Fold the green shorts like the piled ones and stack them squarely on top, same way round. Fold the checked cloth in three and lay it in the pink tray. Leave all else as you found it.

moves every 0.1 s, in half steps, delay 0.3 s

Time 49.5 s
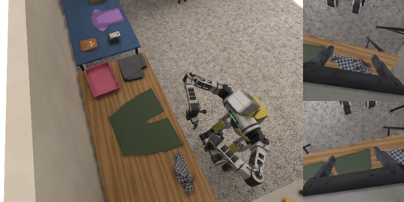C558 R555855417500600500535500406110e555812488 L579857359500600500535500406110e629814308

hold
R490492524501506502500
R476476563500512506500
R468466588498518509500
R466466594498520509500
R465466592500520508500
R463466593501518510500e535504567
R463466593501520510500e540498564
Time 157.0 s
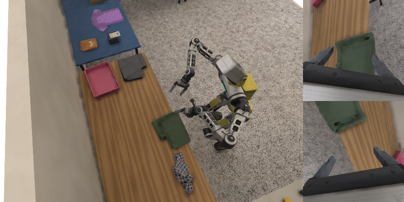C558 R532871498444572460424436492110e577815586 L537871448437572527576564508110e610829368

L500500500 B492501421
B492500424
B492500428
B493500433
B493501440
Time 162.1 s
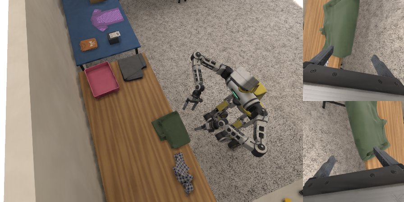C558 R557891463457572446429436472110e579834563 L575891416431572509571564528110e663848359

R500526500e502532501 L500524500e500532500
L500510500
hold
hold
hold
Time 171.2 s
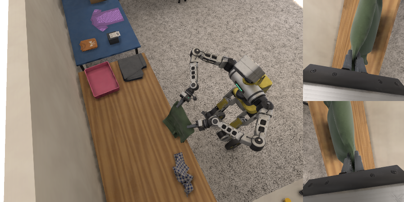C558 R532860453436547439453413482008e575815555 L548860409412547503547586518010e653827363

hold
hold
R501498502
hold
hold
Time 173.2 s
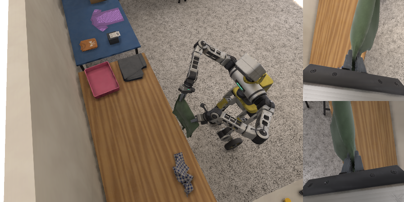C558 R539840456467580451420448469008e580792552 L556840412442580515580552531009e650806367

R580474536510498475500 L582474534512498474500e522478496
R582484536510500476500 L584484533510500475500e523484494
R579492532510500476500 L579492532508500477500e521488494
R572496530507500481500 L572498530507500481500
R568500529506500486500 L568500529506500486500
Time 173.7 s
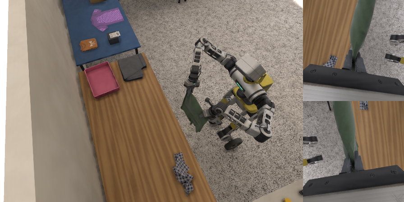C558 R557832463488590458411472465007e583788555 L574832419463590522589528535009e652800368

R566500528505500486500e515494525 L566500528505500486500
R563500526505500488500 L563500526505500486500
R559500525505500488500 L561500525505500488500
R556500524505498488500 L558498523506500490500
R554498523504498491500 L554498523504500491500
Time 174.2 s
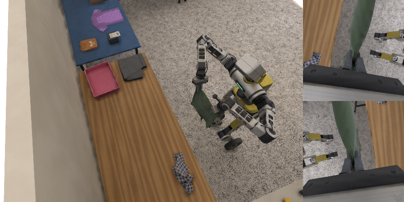C558 R575832471502593463408487464007e587787561 L593832427476593527592513536009e657798366

R551498521504500491500 L551500521504500491500
R547500520504500491500 L547500520504500491500
R540500518504500493500e509496512 L540500516504500491500e514492498
R524500510503500495500e508494508 L524500510e510492499
hold
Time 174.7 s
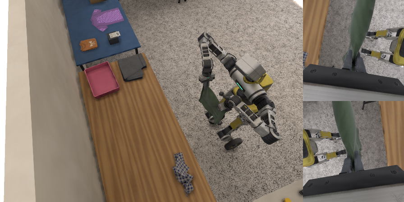C558 R590832477510594467407497463007e589787567 L607832433484594531593504537008e662798364

R500500500
hold
L502498499
hold
hold
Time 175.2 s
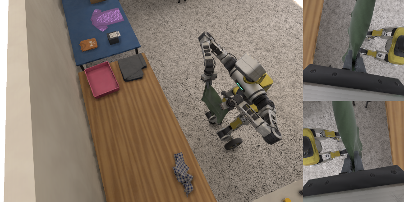C558 R594832479512594468407500463007e591786568 L612832435487594532593500537008e664797364

L500500500
hold
hold
B500500498
B501500493
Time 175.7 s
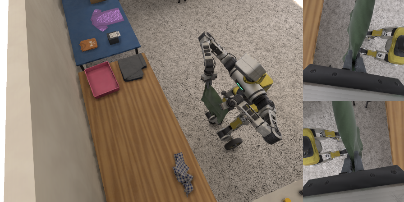C558 R594832479512594468407500463007e591786568 L612832435487594532593500537008e664797364

B502500485
B502500477
B503500470
R501498502 B504500463
B504500456
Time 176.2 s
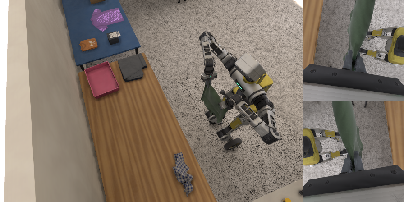C558 R594832481511594468406500466007e592786570 L610832437488594532594500534008e661797364

L498500501 B505500450
B505499444
R501500502 B506499439
L501498502 B507500434
B507500429
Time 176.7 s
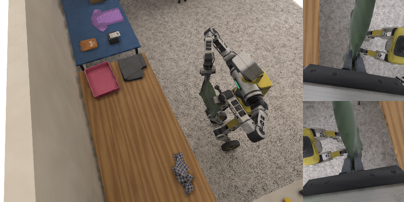C558 R592832494506594466402500481007e604786581 L601832447493594533598500519008e641797367

B507500425
B508499422
B508499419
B508499417
B508500416
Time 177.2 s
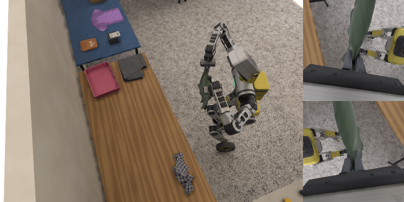C558 R593832515497594466400500507007e626787595 L590832468502594534600500493008e609797379

R501498502500502500500 B508500415
B509499415
B509499416
R500500500 B508499418
B507499420
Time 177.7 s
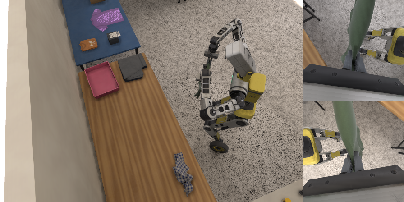C558 R602832538487594468408500538007e658787604 L584832494513594532593500462008e575797404

B507500422
B508500426
B507500430
B507499434
B506499439
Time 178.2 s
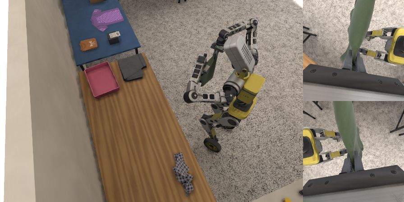C558 R617832557478594474423500564007e691787604 L587832521522594526577500436008e551797438

B505500445
B505500451
B504500458
B504500465
B503500471
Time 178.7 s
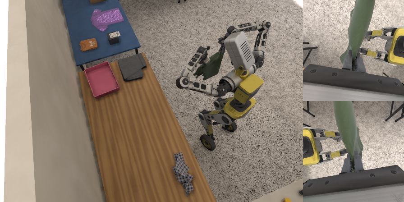C558 R631832568473594479440500580007e715787596 L594832540527594521561500420008e540797468

L498500499 B502500478
B501500486
R498498499
L499498498 B503500499
B508500500
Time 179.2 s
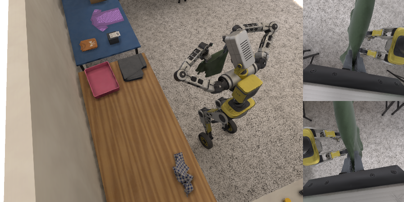C558 R639832572470594483449500586007e727787590 L599832548529594518551500414008e537797485

B514500500
B521500500
B528500500
B534500499
B540500499
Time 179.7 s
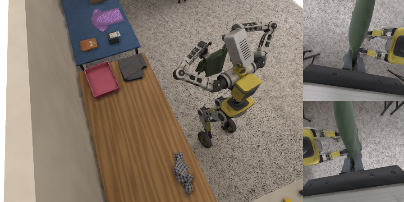C558 R637832576470594483450500586007e726786592 L597832552529594518551500414008e535797489

B545500500
B550500500
B555500500
B559500499
B563500499
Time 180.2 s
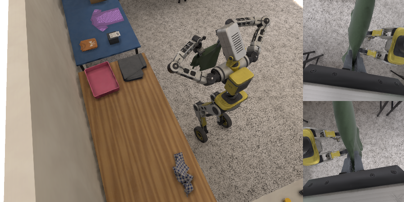C558 R627832594470594483450500586007e716786608 L586832570529594518551500414008e525797505

B566500500
B569500500
B571500500
B573500499
B574500499
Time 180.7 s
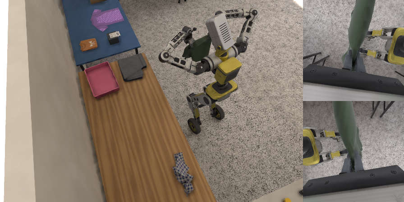C558 R610832623470594483450500586007e700786636 L570832599529594517551500414008e509797533

B574500500
R500500500500500500500 B573500500
B573500500
B572500499
B570500499
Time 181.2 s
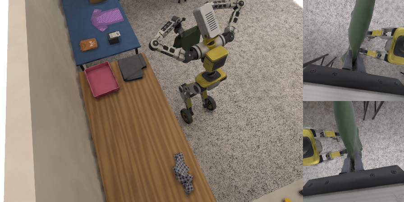C558 R590832657470594483450500587007e680786670 L550832633529594517551500414008e489797568

B566500499
B563500500
B560500500
B556500500
B551500500
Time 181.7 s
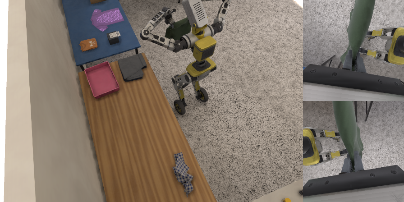C558 R572832689470594483450500587007e661786703 L531832666529594517550500414008e470797601

B546500500
B541500500
B535500499
B529500499
B522500500
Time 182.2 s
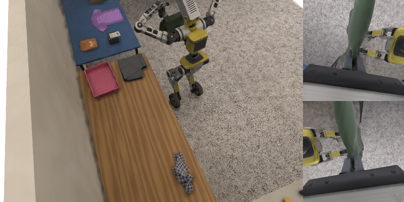C558 R558832714470594483450500587007e647786728 L517832690529594517550500414008e455797626

B516500500
B509500500
B504500501
B501500505
B501500512
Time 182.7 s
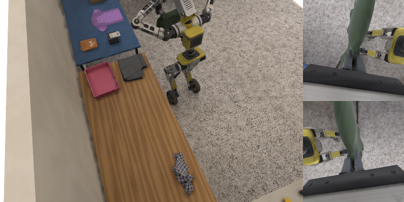C558 R551832725470594483450500587007e640786740 L511832701530594517550500413008e448797639

B502500520
B503500527
R500500500500500500500 L498500499 B504500534
B504500541
B505500548
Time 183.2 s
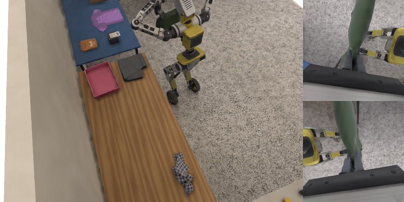C558 R548832725471594482446500584007e636786744 L508832699529594518554500416008e448797636

B506500554
B506500559
B506500564
R499498498 B507501569
B508501574
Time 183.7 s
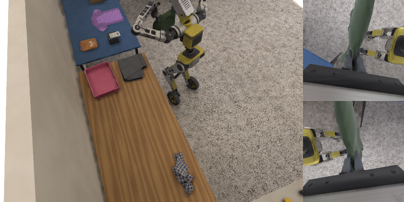C558 R533832722475594477432500574007e618787755 L498832690525594523567500426008e449797618

R498500501500498500500 L499500498500498500500 B508501577
R500500500 B508500580
B508500582
B508501584
B508501585
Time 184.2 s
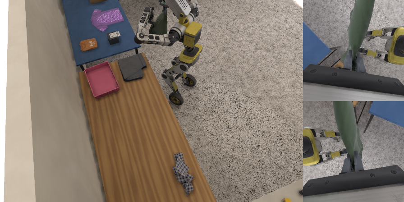C558 R511832712482594471415500553007e584786767 L486832671518594529585500447008e458797590

B508501585
B508500584
B508500582
B508501581
B508501578
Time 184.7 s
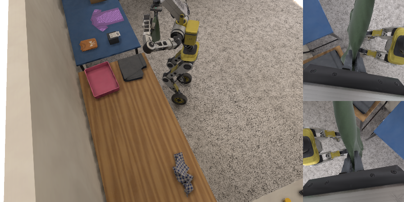C558 R490832693492594467403500523007e543786768 L479832647508594533597500476008e478797561

B508501575
B507500571
B507500567
B506500562
B506500556
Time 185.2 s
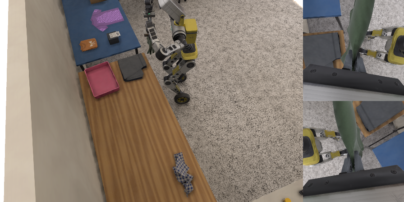C558 R477832671502594466400500494007e505786758 L480832624498594534600500506008e504797541

B505500550
R501498502 B504500544
B504501538
L500498500 B503501530
R500500500500500500500 B502500523
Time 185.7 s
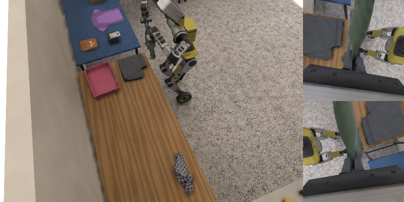C558 R472832653509594467404500473007e480786743 L484832608491594533596500527008e527797532

R501500502 B501500515
L499500502 B501500508
R499498502500500500500 L498500501
hold
hold
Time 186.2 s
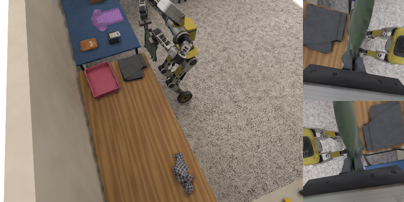C558 R471832645512594468406500465007e469787735 L487832601488594532594500535008e538797529

hold
hold
hold
hold
hold
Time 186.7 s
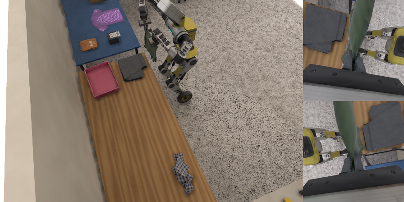C558 R470832645512594468406500465007e469787735 L487832601488594532593500536008e538797529

hold
hold
hold
hold
hold
R509516502501498498500 L511516503501498498500
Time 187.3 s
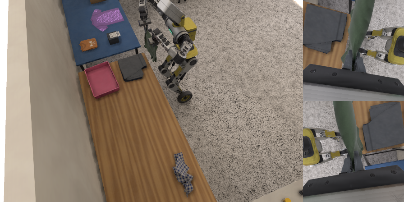C558 R470832645512594468406500465007e469787735 L487832601488594532593500536008e538797529

R519534503503498495500 L522534506503498495500
R524548506502496493500 L529546507502498493500
R524552504502496491500 L529552507504496491500
R519560503504496491500 L522558504504496491500
R513564501506496490500e482516488 L515564502503496489500
R508568500505496488500e481518484 L510568499505496488500
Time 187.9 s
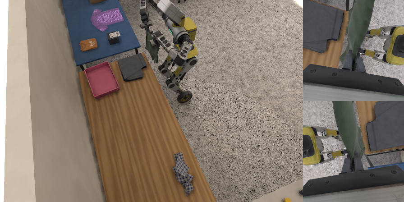C558 R474840646516594470407504463007e468789735 L492839602491594533593496537008e539800527

R506570498505498488500e478522481 L508570498505498488500
R505572496505498488500e476526480 L505570496505498488500
R501570498505498488500e476528480 L503570497505496488500
R499566498504498491500e478528479 L504566499506496490500
R499560498504496491500e480526479 L504560499504498493500
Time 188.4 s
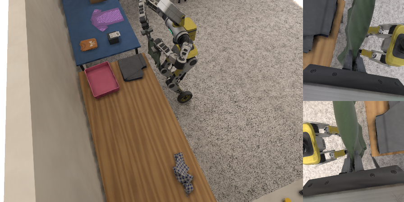C558 R477858646526593475409515461007e462794731 L495858602500593537591485539008e539808525

R497554497504498491500 L504554499502498493500
R495546497502498493500 L501546498502498493500
R498526499 L500526500
L500508500
R501498502502500499500
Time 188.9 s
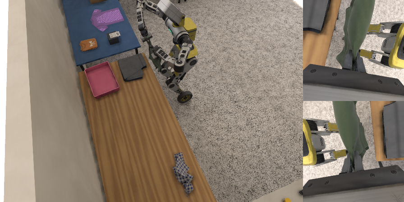C558 R477874645535591478412525460007e456801726 L496874602507591541588476540008e538816524

hold
hold
hold
hold
L500498500501500498500
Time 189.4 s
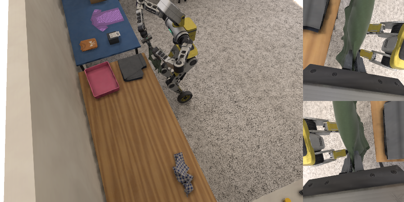C558 R477877645536591479412526460007e455803724 L496877602507591541588475540008e537818524

hold
hold
hold
B501500500
B503500500
